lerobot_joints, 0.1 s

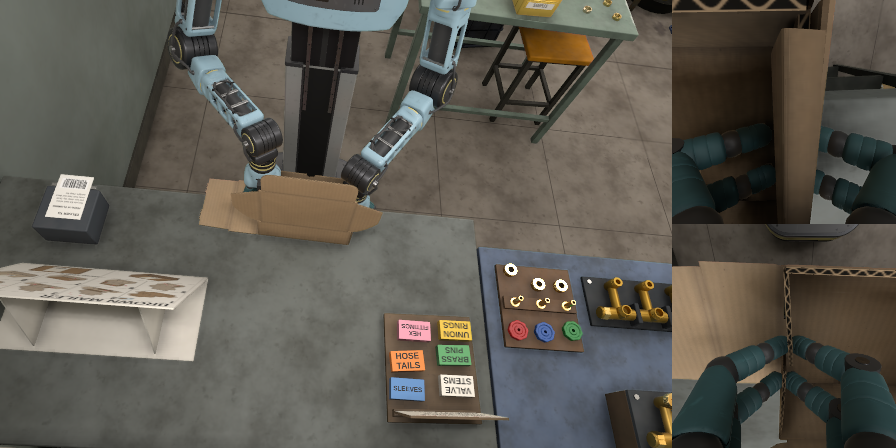R joints 4 19 -37 105 13 -91 -51, 379 -118 49, 12 0 -99, -1 100 0, 0, tips 19 -2 128, 19 12 128, -19 6 128, -19 -7 128. L joints 8 10 -35 87 12 -88 -58, 386 101 0, 0 0 -100, 4 100 0, 17, tips 19 17 107, 19 -16 106, -19 -13 106, -19 16 106. Torso joints 855. Base. Camera 946 -26 1062, -45 8 -89, -5 99 12
{"right_j1.pos": 4.1, "right_j2.pos": 18.7, "right_j3.pos": -37.4, "right_j4.pos": 104.9, "right_j5.pos": 12.9, "right_j6.pos": -90.8, "right_j7.pos": -51.1, "right_grip.pos": 0, "right_thumb_x.pos": 18.6, "right_thumb_y.pos": -1.8, "right_thumb_z.pos": 127.6, "right_index_x.pos": 18.6, "right_index_y.pos": 11.7, "right_index_z.pos": 127.7, "right_middle_x.pos": -18.6, "right_middle_y.pos": 6.3, "right_middle_z.pos": 128.2, "right_ring_x.pos": -18.6, "right_ring_y.pos": -7.4, "right_ring_z.pos": 127.9, "left_j1.pos": 8.0, "left_j2.pos": 9.8, "left_j3.pos": -35.5, "left_j4.pos": 87.4, "left_j5.pos": 12.5, "left_j6.pos": -88.4, "left_j7.pos": -58.1, "left_grip.pos": 15, "left_thumb_x.pos": 18.5, "left_thumb_y.pos": 17.3, "left_thumb_z.pos": 106.9, "left_index_x.pos": 18.6, "left_index_y.pos": -16.0, "left_index_z.pos": 105.5, "left_middle_x.pos": -18.6, "left_middle_y.pos": -12.8, "left_middle_z.pos": 105.7, "left_ring_x.pos": -18.6, "left_ring_y.pos": 15.7, "left_ring_z.pos": 106.1, "t1.pos": 855.1, "forward.pos": 0.0, "left.pos": 0.0, "turn_left.pos": 0.0}

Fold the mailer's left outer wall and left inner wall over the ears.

{"right_j1.pos": 4.4, "right_j2.pos": 18.5, "right_j3.pos": -37.4, "right_j4.pos": 103.8, "right_j5.pos": 13.2, "right_j6.pos": -90.6, "right_j7.pos": -51.3, "right_grip.pos": 0, "right_thumb_x.pos": 18.5, "right_thumb_y.pos": 11.4, "right_thumb_z.pos": 119.5, "right_index_x.pos": 18.6, "right_index_y.pos": -0.9, "right_index_z.pos": 122.9, "right_middle_x.pos": -18.6, "right_middle_y.pos": -4.0, "right_middle_z.pos": 123.5, "right_ring_x.pos": -18.6, "right_ring_y.pos": 2.8, "right_ring_z.pos": 123.6, "left_j1.pos": 8.0, "left_j2.pos": 10.0, "left_j3.pos": -35.3, "left_j4.pos": 87.5, "left_j5.pos": 12.6, "left_j6.pos": -88.4, "left_j7.pos": -58.2, "left_grip.pos": 8, "left_thumb_x.pos": 18.5, "left_thumb_y.pos": 13.3, "left_thumb_z.pos": 105.9, "left_index_x.pos": 18.6, "left_index_y.pos": -11.0, "left_index_z.pos": 104.5, "left_middle_x.pos": -18.6, "left_middle_y.pos": -6.3, "left_middle_z.pos": 104.2, "left_ring_x.pos": -18.6, "left_ring_y.pos": 10.2, "left_ring_z.pos": 104.6, "t1.pos": 854.7, "forward.pos": 0.0, "left.pos": 0.1, "turn_left.pos": 0.0}
